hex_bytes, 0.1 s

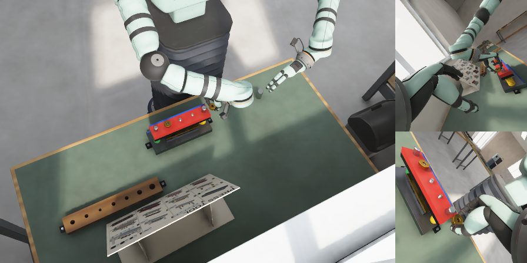R 101 1077 648, 1 100 0, -72 0 69, 12, tips 13 21 104, 13 55 105, 6 37 53. L 315 975 680, -47 85 -23, 55 49 68, 69, tips 13 2 105, 20 -80 105, 5 -81 105. Base. Camera 1229, 4 89 45, 100 -4 0

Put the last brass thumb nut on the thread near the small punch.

8728617A781281260CFFF80080080080080080080080080080080080080080080023C800800800800800800800800800800800800
